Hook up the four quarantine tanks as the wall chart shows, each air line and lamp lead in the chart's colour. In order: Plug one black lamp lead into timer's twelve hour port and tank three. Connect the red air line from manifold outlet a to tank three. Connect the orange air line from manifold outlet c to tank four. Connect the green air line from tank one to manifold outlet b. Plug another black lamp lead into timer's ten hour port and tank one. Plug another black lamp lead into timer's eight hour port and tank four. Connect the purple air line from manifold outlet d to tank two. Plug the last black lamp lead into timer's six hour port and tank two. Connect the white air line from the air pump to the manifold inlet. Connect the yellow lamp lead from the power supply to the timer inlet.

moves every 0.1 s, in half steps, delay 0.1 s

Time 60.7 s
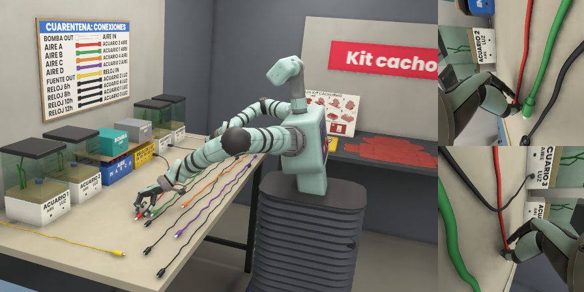C517 R504666770515574565403499523005t512527604i513552605m505536562e572607784 L444665568478575437594500467003t512473604i513451604m505463561e520588548

Rt502510497i502490497m500500497 Lt501492498i501507498m500500497
Rt502510497i502489496 Lt502488497i502511497
Rt501509497i502490496m500500497
Lt501491497m500500497
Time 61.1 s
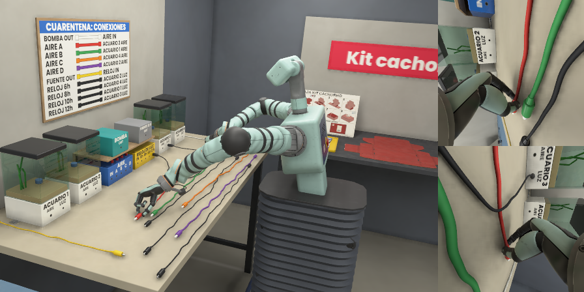C517 R504666770515574565403499523000t513532603i514548604m505537559e572607784 L443665568478575437594500467000t513469603i514452604m505463559e520588548

Rm500500497 Lt501491497i502510496
Lm500500497
Rm500500497
Lm500500498
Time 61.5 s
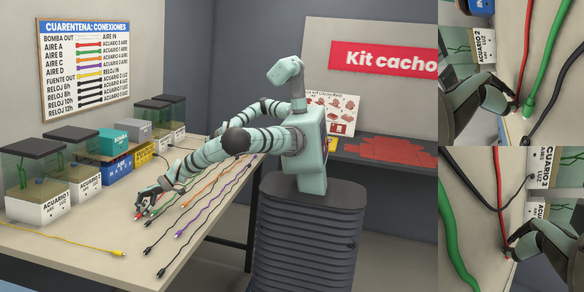C517 R504666770515574565403499523000t513532603i514548604m505537556e572607784 L443665568478575437594501467000t513469603i514453604m505463556e520588548

Rm500500498 Lm500500498
R502496499m500501498 L502496499m500500498
R503488497e499488502 L504488501m500499498
R503472497t501506498i501492497e496480499 L503474503t501492497i501509497
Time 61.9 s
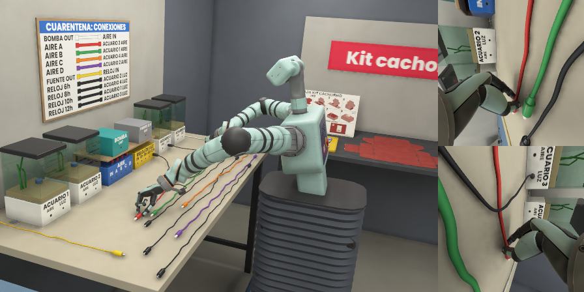C517 R504665769515574565403500523000t513532603i514548604m505538553e572606784 L444665568478575437594500467000t513469603i515453604m506463553e521588547

R503448495500502500500t500502500i500496499 L503454503498500501500t500496499i500505499
R506430491502504501500t500500501i500498500 L507434506t500498499i500503499
R512414487504508499500m500500501 L508418508496500501500m500500501
R517408484504510499500t500503499i500495499 L508414510496500501500t500496499i500504499
